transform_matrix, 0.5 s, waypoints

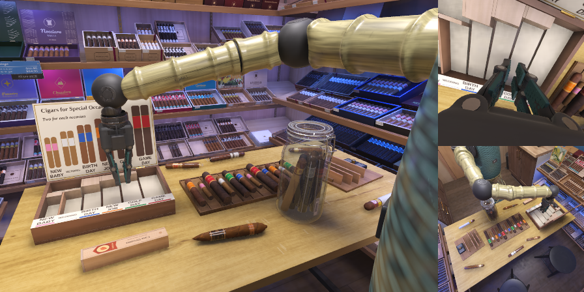R 835 -10 844, 1 0 -100, -29 -96 0, 14. Base. Camera 156 228 1189, 70 -62 -36, -66 -75 1
matrix: 0.957 -0.290 0.006 0.835 -0.290 -0.957 -0.003 -0.010 0.006 0.001 -1.000 0.844; gripper: 0.014
base: 0.000 0.000 0.000

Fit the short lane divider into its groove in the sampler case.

matrix: 0.967 -0.255 0.001 0.782 -0.255 -0.967 -0.003 -0.198 0.001 0.003 -1.000 0.843
base: 0.000 0.000 -0.001
